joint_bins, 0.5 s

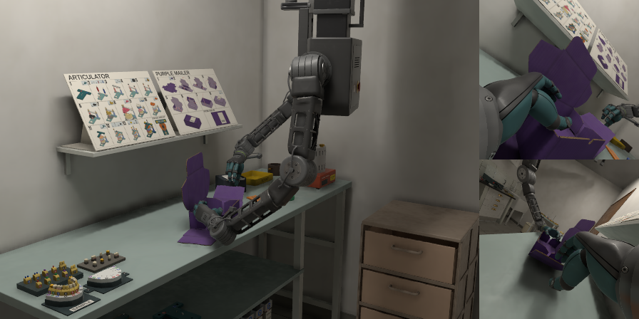R joints 51 51 -96 73 -17 52 57, 446 -192 107, 0 48 -88, 2 88 48, 44, tips 15 17 124, 24 76 125, 6 77 125, -10 40 66. L joints -5 16 -12 59 -37 61 112, 421 142 81, 11 -99 -12, -94 -6 -32, 48, tips 21 -17 125, 21 -80 125, 4 -81 125, -10 -83 121. Torso joints 588. Base. Camera -300 1972 671, 31 -93 -20, -95 -32 0

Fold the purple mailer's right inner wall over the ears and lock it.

114 91 133 77 132 157 108 117 128 128 128 128 128 128 128 128 128 128 128 128 128 129 128 128 128 128 128 138 128 128 128 128 128 128 128 128 128 128 128 128 128 128 128 128
